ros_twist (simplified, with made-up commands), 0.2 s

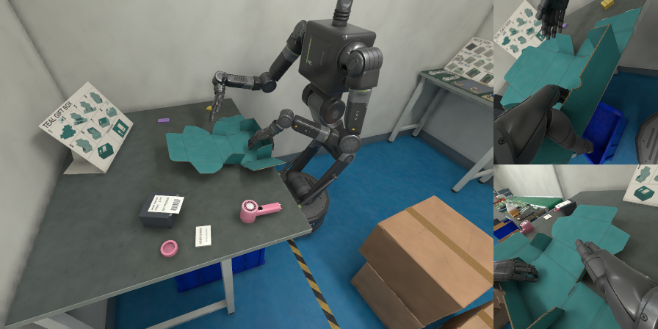R 460 -149 911, -42 62 -66, 89 44 -15, 30, tips 55 104 74, 27 143 97, 5 153 102, -18 145 98, -40 123 85. L 331 59 818, -1 1 -100, -85 52 1, 96, tips 16 8 123, 21 -104 125, 4 -107 125, -13 -107 122, -28 -104 102. Base. Camera 735 919 1569, -25 -69 -68, -94 33 2

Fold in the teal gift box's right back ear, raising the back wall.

right_twist: {linear: {x: -0.032, y: 0.001, z: -0.001}, angular: {x: 0.00, y: 0.00, z: 0.00}}
right_gripper: {position: 0.030}
right_thumb: {thumb_x: 0.000, thumb_y: 0.000, thumb_z: 0.000}
right_index: {index_x: 0.000, index_y: 0.000, index_z: 0.000}
right_middle: {middle_x: 0.000, middle_y: 0.000, middle_z: 0.000}
right_ring: {ring_x: 0.000, ring_y: 0.000, ring_z: 0.000}
right_little: {little_x: 0.000, little_y: 0.000, little_z: 0.000}
left_twist: {linear: {x: -0.032, y: 0.001, z: -0.001}, angular: {x: 0.00, y: 0.00, z: 0.00}}
left_gripper: {position: 0.096}
left_thumb: {thumb_x: 0.000, thumb_y: 0.000, thumb_z: 0.000}
left_index: {index_x: 0.000, index_y: 0.000, index_z: 0.000}
left_middle: {middle_x: 0.000, middle_y: 0.000, middle_z: 0.000}
left_ring: {ring_x: 0.000, ring_y: 0.000, ring_z: 0.000}
left_little: {little_x: 0.000, little_y: 0.000, little_z: 0.000}
cmd_vel: {linear: {x: 0.000, y: 0.000}, angular: {z: 0.00}}
